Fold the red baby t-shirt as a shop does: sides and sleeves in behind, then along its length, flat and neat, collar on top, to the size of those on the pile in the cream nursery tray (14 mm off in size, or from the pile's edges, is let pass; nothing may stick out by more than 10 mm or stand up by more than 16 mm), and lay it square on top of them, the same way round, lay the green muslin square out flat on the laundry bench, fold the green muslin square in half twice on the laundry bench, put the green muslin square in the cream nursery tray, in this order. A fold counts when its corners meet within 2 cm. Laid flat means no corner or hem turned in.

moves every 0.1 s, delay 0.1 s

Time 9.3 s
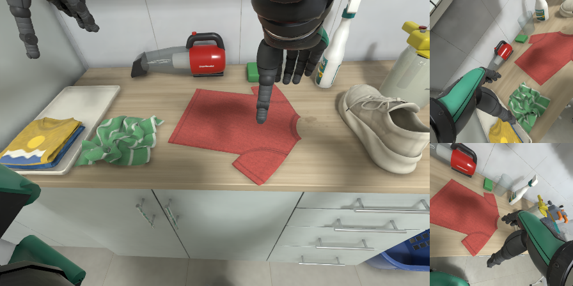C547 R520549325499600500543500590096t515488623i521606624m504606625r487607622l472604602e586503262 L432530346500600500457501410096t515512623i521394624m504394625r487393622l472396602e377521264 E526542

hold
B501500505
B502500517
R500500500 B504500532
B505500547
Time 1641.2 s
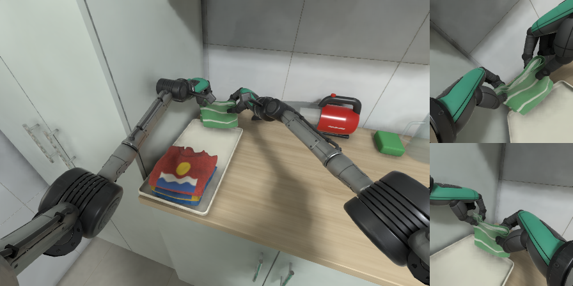C541 R511596409442573535503458591000t516540623i523556625m506554624r490543556l478542551e561565289 L488596419512591540463542417000t516460624i524445625m508446625r490457556l478458551e443576302 E510538

R500506499496500500500 L499505499496500502500
R499504499496500500500 L500504498496500501500
R499502498496500500500 L499502497497500501500
R499501495496500499500 L498502495497500502500
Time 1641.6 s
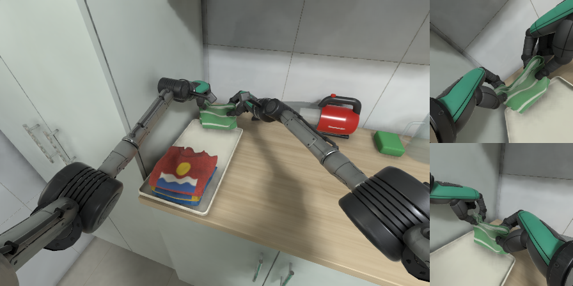C541 R511598409442575531503464593000t516540623i523556625m506554624r490543556l478542551e558563290 L488598418510593535463536414000t516460624i524445625m508446625r490457556l478458551e443574303 E510538

R498501493497500499500 L497501493497500502500
R498501493497500500500 L497500491498500501500
R497502492497500500500 L497501491498500501500
R497501492497500500500 L497502491497500501500
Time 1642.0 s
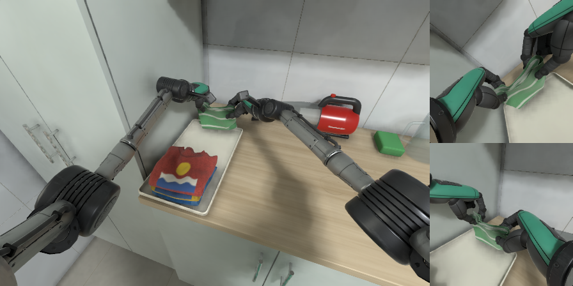C541 R510599406442577527503468595000t516540623i523556625m506554624r490543556l478542551e561564289 L487599415508595531462532413000t516460624i524445625m508446625r490457556l478458551e442575302 E510538

R497502492 L497502492
R498502493498499500500 L497502492498500501500
R498502493 L497503492
R498502494499500501500 L497503493499500501500
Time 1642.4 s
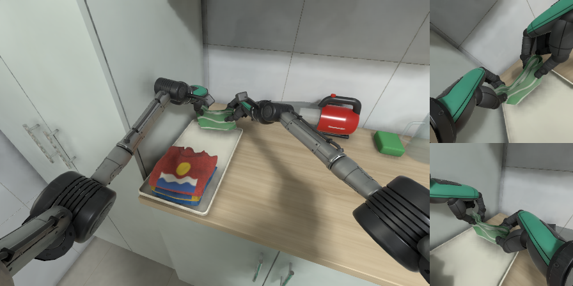C541 R509600403442578524502472596000t516540623i523556625m506554624r490543556l478542551e564566288 L486600411507596528461528412000t516460624i524445625m508446625r490457556l478458551e440577301 E510538

R498504494498500501500 L497503494
R498504494 L498504493498500500500
R498504494 L497505493
R498504494499500500500e506501498 L498504493
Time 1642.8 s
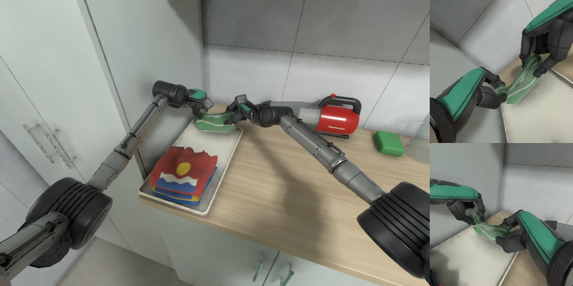C541 R508602400442578523502473596000t516540623i523556625m506554624r490543556l478542551e566568287 L484602408506596526461527412000t516460624i524445625m508446625r490457556l478458551e438579299 E510538

R498504494 L498504494499500501500
R499502496 L499502496
hold
hold
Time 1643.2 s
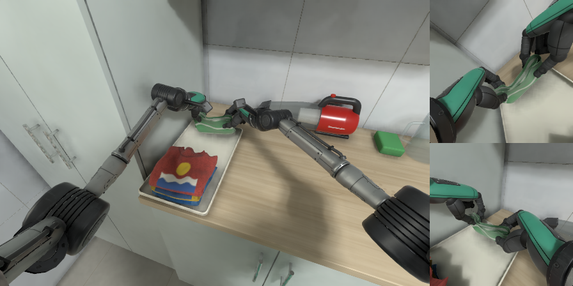C541 R507604398442578522503474597000t516540623i523556625m506554624r490543556l478542551e568569286 L484603406505597526461526411000t516460624i524445625m508446625r490457556l478458551e437581298 E510538

hold
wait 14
R499502497 L499503497
R498505495 L498506495
R498507494 L497507494
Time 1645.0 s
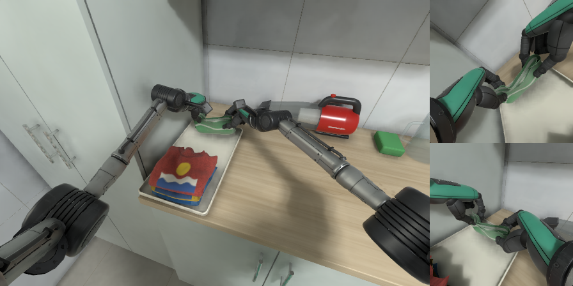C541 R507605397442578522502474597000t516540623i523556625m506554624r490543556l478542551e568569285 L484604405505597525461525411000t516460624i524445625m508446625r490457556l478458551e437581297 E510538

R498507494 L497506494
R498507494 L498506494
R498506494 L498507494
R499506495 L498506495
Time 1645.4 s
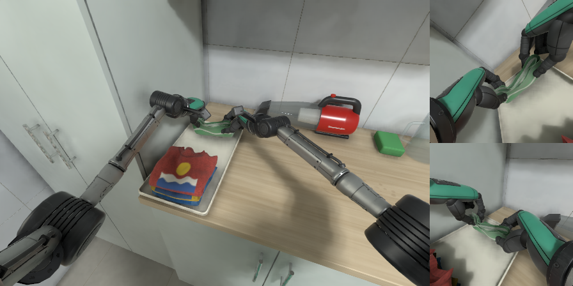C541 R506607395442578523502474597000t516540623i523556625m506554624r490543556l478542551e569572284 L483607403505597526461526411000t516460624i524445625m508446625r490457556l478458551e435584295 E510538

R498506495 L498506495
R498506495 L499506496
R499506495 L499506496
R499506496 L499506496499500500500
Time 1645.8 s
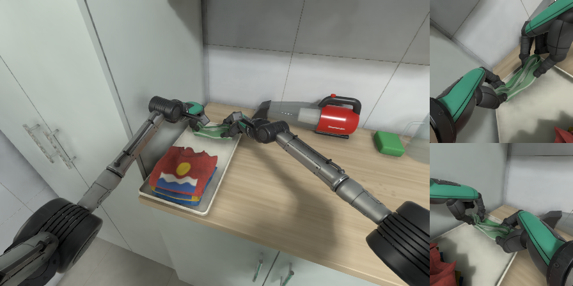C541 R505610393442578523502474597000t516540623i523556625m506554624r490543556l478542551e570574282 L482610401505597526461526411000t516460624i524445625m508446625r490457556l478458551e434585293 E510538

R498506496501500500500 L498506496
R498506496 L498505497498500501500
R499505496501500500500 L499505497
R500505497501500500500 L500505497498500501500
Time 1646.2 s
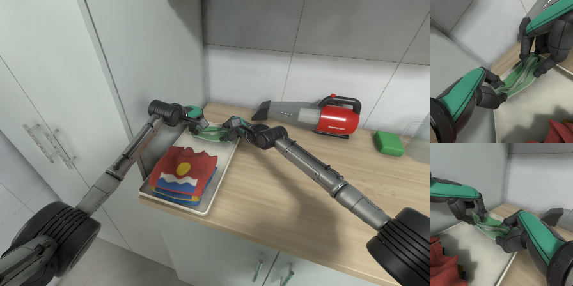C541 R505613391442578523503473596000t516540623i523556625m506554624r490543556l478542551e570576281 L481613400505597524461523411000t516460624i524445625m508446625r490457556l478458551e433586292 E510538

R499506497501500500500 L499506497498500501500
R499505497501500500500 L499505498498500501500
R499504497501500500500 L499505498497500501500
R500503498501500500500
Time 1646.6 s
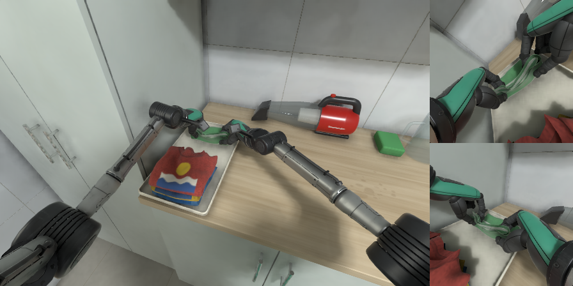C541 R504615390442577525503471596000t516540623i523556625m506554624r490543556l478542551e570577280 L481615398503598521461520410000t516460624i524445625m508446625r490457556l478458551e433587292 E510538

hold
hold
hold
L500500500
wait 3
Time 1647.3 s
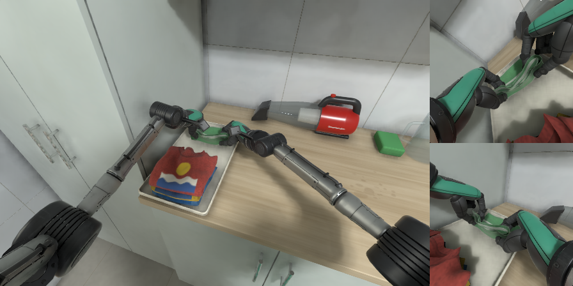C541 R504616390442577525503471596000t516540623i523556625m506554624r490543556l478542551e570578279 L481616398503598519461519410000t516460624i524445625m508446625r490457556l478458551e433586292 E510538

Rt501518493i499489497m499491496 L500499500499500501500t502479491i498510496m498510495r500500501l500500501
R500499500499500500500t501515494i499491497m499493496 L500499500498500501500t501488496i499506498m498505497r500502503l500500503
Rt500512496i499493498m500495498 L500499500497500501500t500499500i500501500m499500500r500501505l501502506
R500500499498500500500t500510497m500495498 L500500500497500501500t499504501i500497501m499497500r500502505l501502507
R500500499498500500500t500507498i499496499m500497499r500499502l500499501 L500500500497500502500t499504501m500497500r500501504
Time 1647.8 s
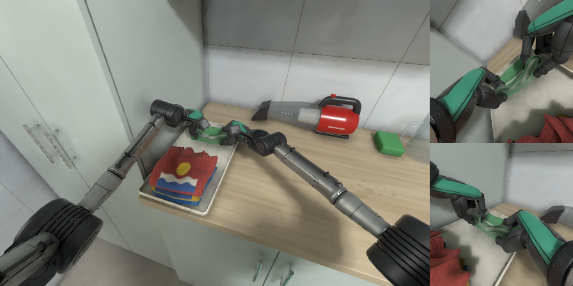C541 R504616390442577525503472596000t516540623i524555625m506554624r490543556l478542551e570578280 L481616398502599517460516410001t516460624i524444625m506445625r490458559l478459554e434585293 E510538

R500499500498500500500t499500500i500501500m500501500r500498506l501499503 L500499500497500502500t499505500i500497500m500496500r500500502l500501503
R500499499498500500500t499496501i500503500m500504500r500497507l501498507 L500499500497500502500t500503500r500500502
R500499499498500500500t499495501i500504500m500504500r500499507l501499505 L500499499496500501500i500498500r500500502
R500500499497500500500t499493501i500504500m500505501 L500499499496500501500t500501500
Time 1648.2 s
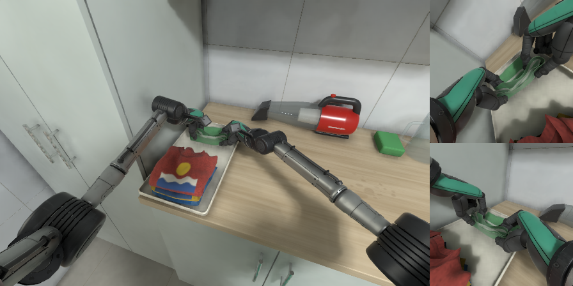C541 R504616390442578522503475597002t516539624i523556625m506556625r490540561l479540554e570577280 L481616398499599512460511409009t515465624i524442625m506441625r490459563l478461559e435584295 E510538

R500499499t499496500r500501503l500500502 L500499500497500502500t500502500i500498500m500498500r500500502
R500499499498500500500t500497500i500502500r500500502 L499500499497500502500
R501500499498500500500i500502500m500502500l500500502 L500498499497500501500t500502500i500498500m500498500
R500499499498500500500t500498500i500502500m500502500 L500499499497500501500t500502500i500498500m500498500
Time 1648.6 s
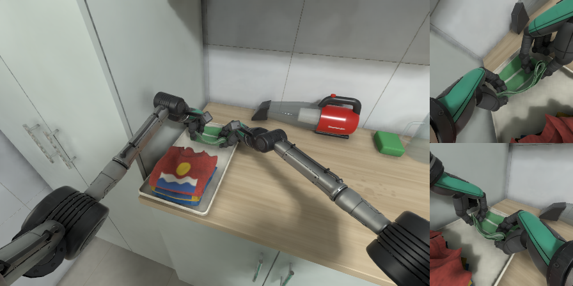C541 R504616389442579519503478598013t515533624i523560625m506561626r490540565l479540558e570577280 L480616398497600507460505409013t515467624i524440625m506439625r490459565l478461559e436582297 E510538

R500499499498500500500t500498500i500502500m500502500l500499501 L500499499497500502500t500502500i500497500m500498500
R500499498497500500500t500497500i500503500m500503500 L500499499496500502500t500503500m500498500
R500499498496500500500 L500498499495500502500i500498500m500498500
R500499499496500500500t500497500i500503500m500503500 L499498499495500502500t500503500i500497500m500497500
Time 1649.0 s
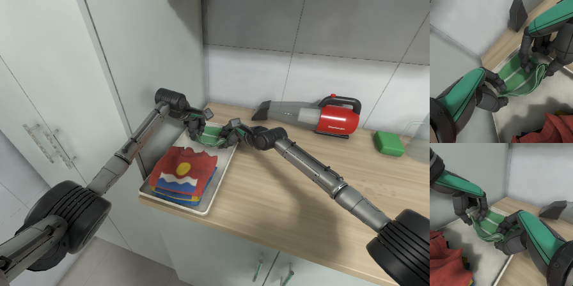C541 R505616389442580516503482598017t515530624i523563625m506563626r490540566l478539559e570576281 L480615397495600502460499408018t515469624i524437625m506437625r490459566l478461559e438580299 E510538

R500499498497500500500 L499498499496500502500
R500498498497500500500t500496500i500504500m500503500 L499498499496500502500t500504500i500496500m500496500
R500498498496500500500t500498500i500502500 L499498499495500502500t501502500i500498500m500498500
R500498498496500500500t500496500i500504500m500504500 L500497499495500502500t501504500i500496500m500496500
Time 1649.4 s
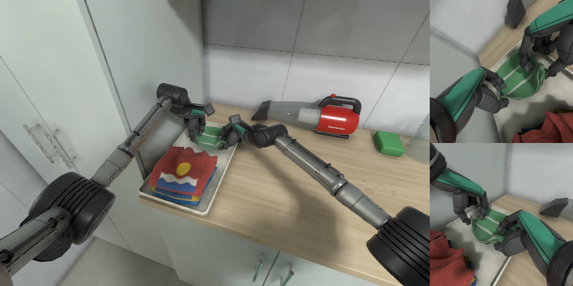C541 R505616388442580512503487599024t515527624i523566625m506566626r490540566l478539560e570575281 L480615396492600495460492409024t514473624i524434625m506433625r490459566l478461559e440577301 E510538

R500499498496500500500t500498500i500502500m500502500 L500498498496500502500t500502500i500498500m500498500
R500498498497500500500t500495500i500505500m500505500 L499498498496500502500t500505500i500496500m500496500
R500498497497500500500t501498500i500502500m500502500 L499498498496500502500t500502500i500498500m500498500
R500498497497500500500t501494500i500505500m500505500 L500497498496500502500t500505500i500495500m500495500
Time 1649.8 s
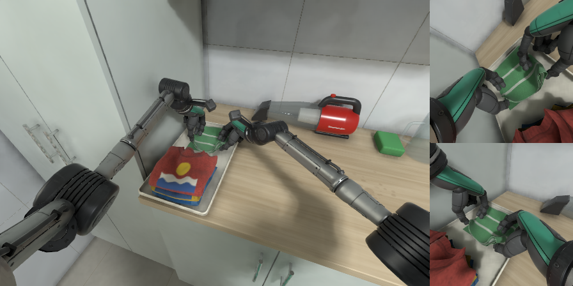C541 R504615387442581508503493600031t514524624i523570625m506570626r490540566l478539560e570574282 L479614395489599488460484410031t515476624i524430625m506430625r490459566l478461559e442574303 E510538

R500499497497500500500 L499498498497500502500t500504500
L499498499498500501500
Rt500499500
R499499500
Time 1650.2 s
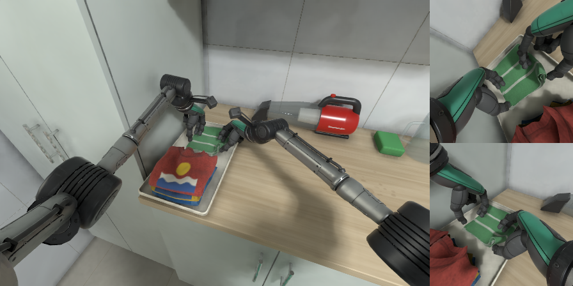C541 R504615386441581505503496600041t515518624i523575625m506575626r490540566l478539560e570574282 L479613395487598483461479410041t515481624i524425625m506425625r490459566l478461559e443572305 E510538

hold
hold
hold
R503499499 L501499500
R506499498 L501498500
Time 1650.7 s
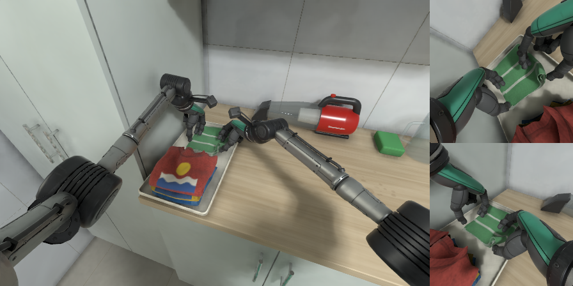C541 R504615386442581505503496600041t515518624i523575625m506575626r490540566l478539560e570574283 L479613395487598483461479410041t515481624i524425625m506425625r490459566l478461559e443571305 E510538

R507500497 L500497500
R507500497 L500497500
R507499497e508499499 L500496499
R506499497e508498499 L500496499501500500500
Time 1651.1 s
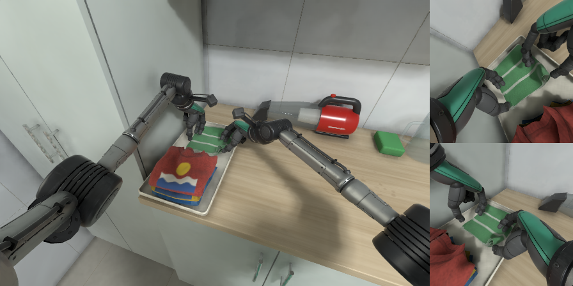C541 R507615385442581505503496600041t515518624i523575625m506575626r490540566l478539560e572574281 L479612395487598483461479410041t515481624i524425625m506425625r490459566l478461559e443571305 E510538

R506499498 L500496499
R505498498 L500495499501500499500
R505498498 L500494500501500499500
R505499498 L500495500
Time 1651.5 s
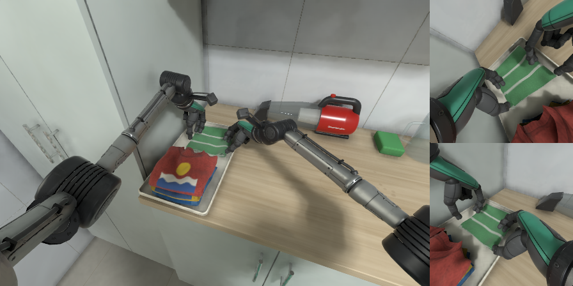C541 R510614384442581505503496600041t515518624i523575625m506575626r490540566l478539560e575574281 L479610394487598484461481410041t515481624i524425625m506425625r490459566l478461559e442572304 E510538

R505499498 L501494500501500500500
R505498498 L501494499502500499500
R504497498 L500494499
R504496498i500501500m500501500 L500493499501500499500
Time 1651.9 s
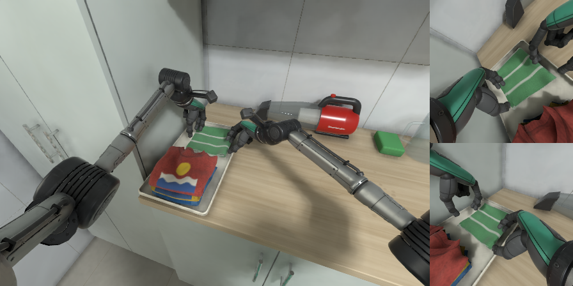C541 R512614383441581505503496600041t515518624i523575625m506575626r490540566l478539560e577574280 L480608394488598486460483410041t515481624i524425625m506425625r490459566l478461559e442572304 E510538

R504494499 L501492499502500499500
R504492499 L501493499502500499500t500501500i500499500m500499500
R503490499 L502492499502500499500
R503490499501500500500t500499500 L502491499503500499500i500499500
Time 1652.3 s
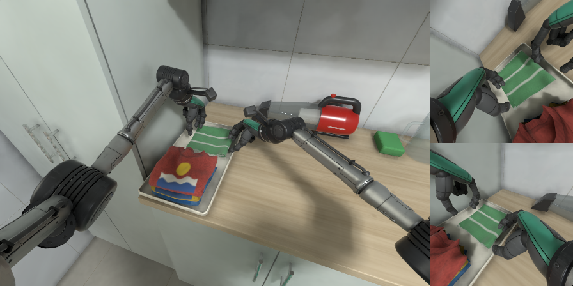C541 R513611382441581505503496600042t515518624i523576625m506576626r490540566l478539560e579574279 L480605394490599489460485409042t515482624i524425625m506425625r490459566l478461559e441573304 E510538

R503488499 L502490499503500499500
R503487498501500500500i500501500m500501499 L502490499503500499500t500501500i500499500m500499500
R503486499t500499500 L502489499503500498500
R503486499501500500500t500499500i500501500m500502500 L502489499503500498500t500502500i500499500m500499500
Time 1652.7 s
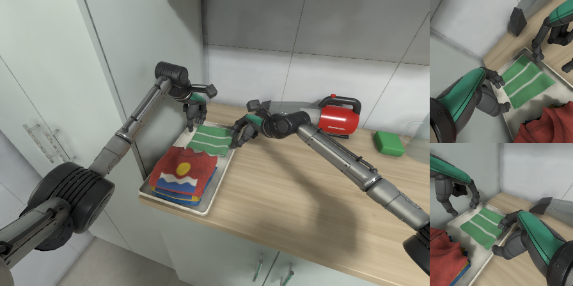C541 R515606382442581506503495600043t515518624i524576625m506576626r490540566l478539560e582573279 L481601394491599493460490409043t515482624i524424625m507424626r490459566l478461559e440574303 E510538

R503485499m500501500 L502488499503500499500t500501500
R502486500501500500500t500499500 L502489499503500499500
R501491500 L501493499502500499500
hold
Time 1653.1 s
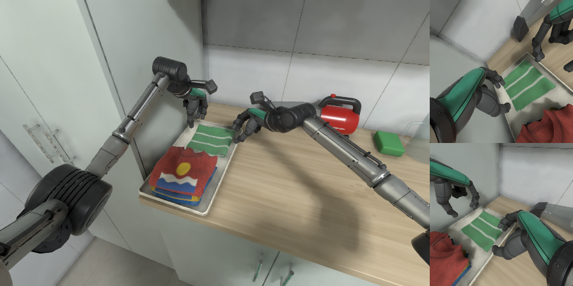C541 R516600382442581507503493600045t515517624i524577625m507577625r490540566l478539560e583571279 L482596394493600498460495409045t515484624i524423625m507423626r490459566l478461559e438574303 E510538

R500499500
hold
R500499499t500498500i500502500m500501500 L501499499t500502500i500498500m500498500
R502495496501500500500 L501494498501500500500
R504490493501500499500t500497500i500503500m500503500 L502489496502499499500i500498500m500498500
